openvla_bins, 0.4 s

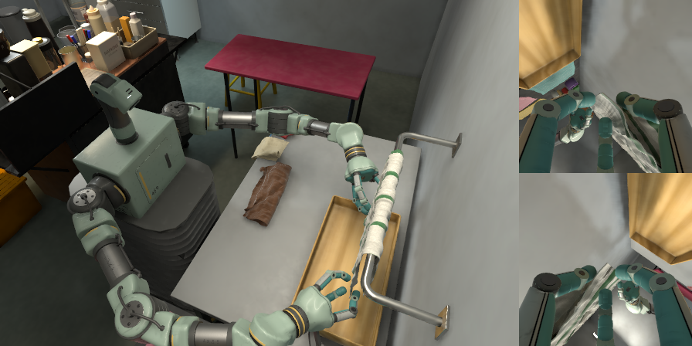R 203 269 782, 80 -22 56, -59 -44 68, 28, tips 0 -21 147, 20 11 147, -20 11 147. L 311 95 937, 14 89 -43, 97 -20 -10, 32, tips 0 24 146, 20 -11 146, -21 -13 146. Base. Camera 1769, -4 -68 -73

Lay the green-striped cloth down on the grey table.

128 128 128 128 128 128 21 128 134 128 124 125 128 132 125 128 128 128 128 128 128 128 34 128 124 128 125 129 128 131 130 128 128 128 128
